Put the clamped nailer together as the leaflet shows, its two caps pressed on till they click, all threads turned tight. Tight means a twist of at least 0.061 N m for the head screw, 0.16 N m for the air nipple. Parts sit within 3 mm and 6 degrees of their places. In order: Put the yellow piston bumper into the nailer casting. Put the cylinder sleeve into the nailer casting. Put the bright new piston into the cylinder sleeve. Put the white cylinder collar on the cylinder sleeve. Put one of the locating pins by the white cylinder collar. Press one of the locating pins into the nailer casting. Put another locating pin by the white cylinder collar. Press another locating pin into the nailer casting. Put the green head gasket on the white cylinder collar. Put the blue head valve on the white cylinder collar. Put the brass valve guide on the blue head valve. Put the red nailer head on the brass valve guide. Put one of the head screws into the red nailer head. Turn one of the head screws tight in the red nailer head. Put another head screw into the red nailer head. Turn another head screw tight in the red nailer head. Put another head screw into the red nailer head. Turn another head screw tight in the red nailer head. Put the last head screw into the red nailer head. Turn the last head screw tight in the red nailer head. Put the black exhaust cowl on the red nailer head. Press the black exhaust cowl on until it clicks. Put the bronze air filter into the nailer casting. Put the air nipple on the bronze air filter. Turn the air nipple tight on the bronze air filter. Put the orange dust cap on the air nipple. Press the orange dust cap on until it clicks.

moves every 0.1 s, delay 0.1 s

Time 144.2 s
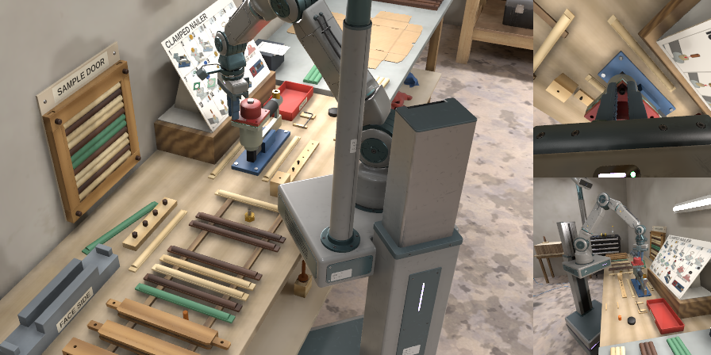C536 R476751659500600500446500584013e517639603

R502499498500450500487
R501499500500489500500
R499500501500531500500
R499500502500553500500
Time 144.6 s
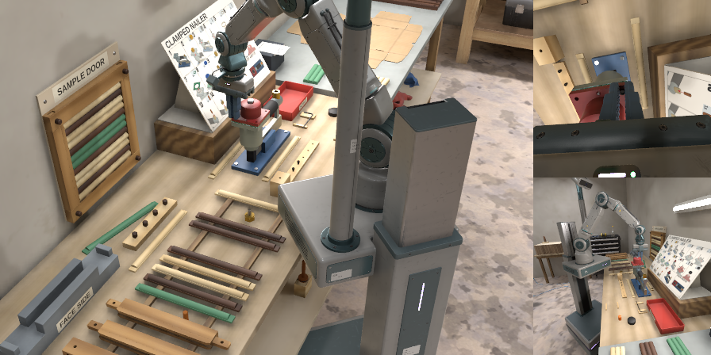C536 R477751659500600500417500556007e520637605

R500500502500558500500e485505487
R500500502500558500500
R501500502500558499500
R501500502500557499500
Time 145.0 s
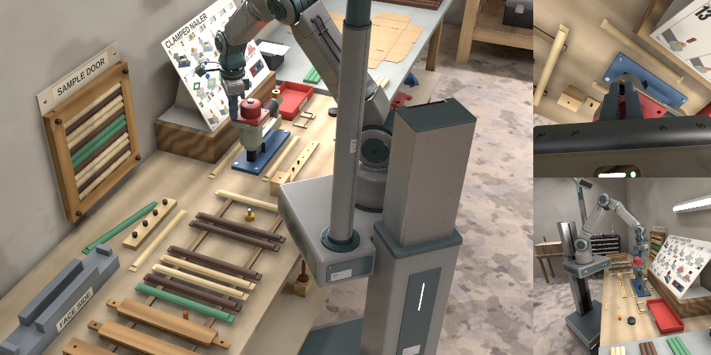C536 R476751659499600500485500599007e515639601

R501500502500550499510e486507488
R501500500500511500506
R500500499500469500500
R501500499500447500500
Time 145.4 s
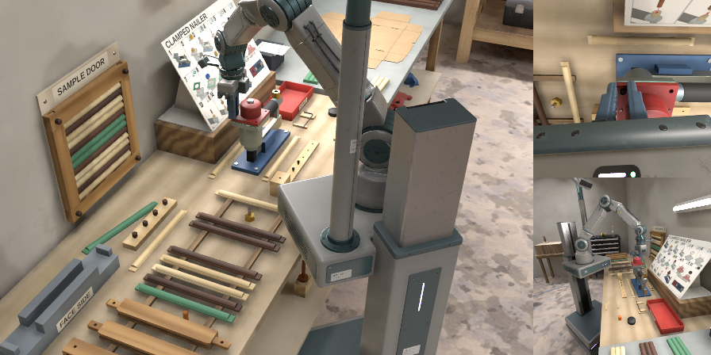C536 R476751660500600500524500597013e511641598

R500499498500443500500e512494510
R500500497500443500500
R501500498500443500500
R502500499500442500500
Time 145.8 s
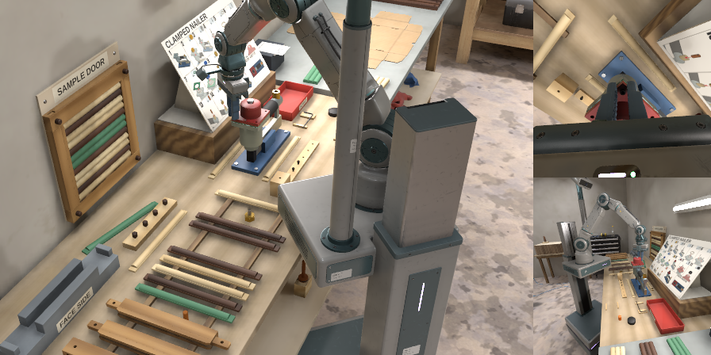C536 R476751659500600500446500584013e516639602

R502499499500450500487e511496508
R500499499500487501500
R499500500500528500500
R499500501500550500500
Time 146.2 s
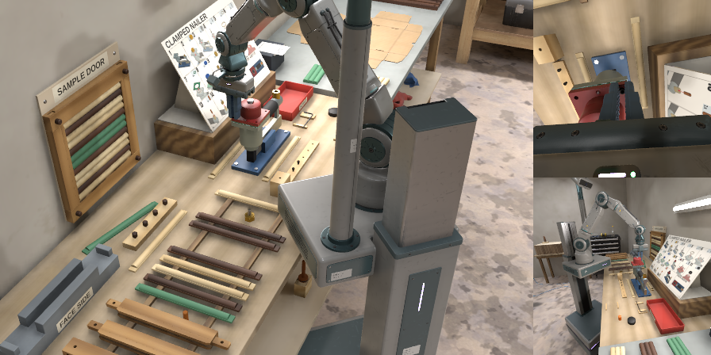C536 R477751659500600500422500562007e519638605

R499500501500554500500e486505487
R499500501500554500500
R499500502500554500500
R500500502500554500500
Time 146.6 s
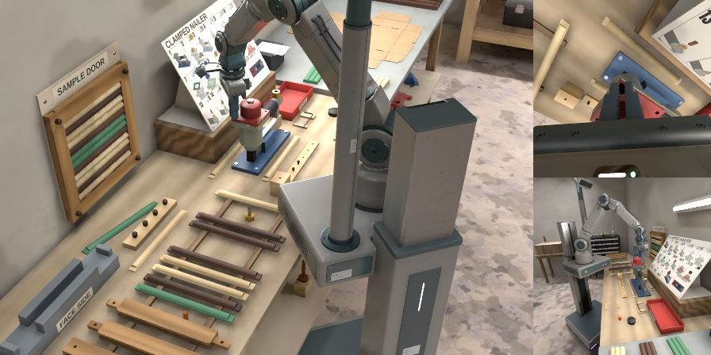C536 R476751659500600500479500598007e515639601

R500500502500550500500e487506489
R500500502500532500500
R500500501500513500500
hold
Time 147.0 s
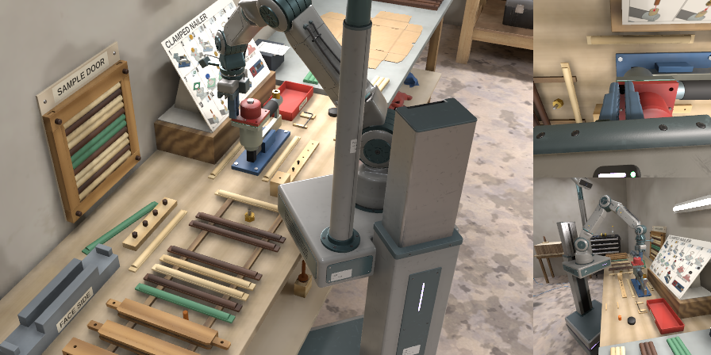C536 R476751660500600500536500593007e511641597

hold
R500500500500478500510
R499500499500456500505
R500500498500446500500e513494510
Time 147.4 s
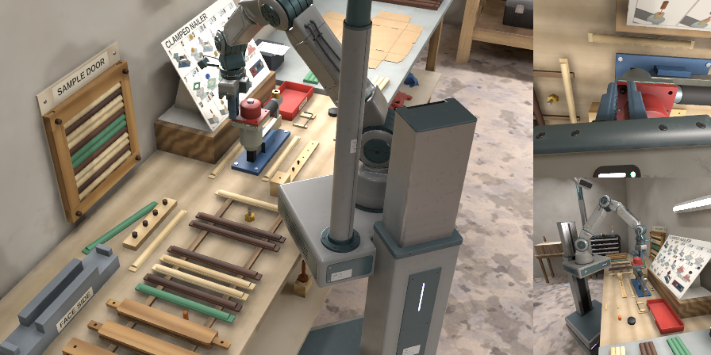C536 R476751660500600500517500599015e511641598

R501499498500446500500
R501500498500446500500
R501500499500446501500e512495509
R502500498500446500500
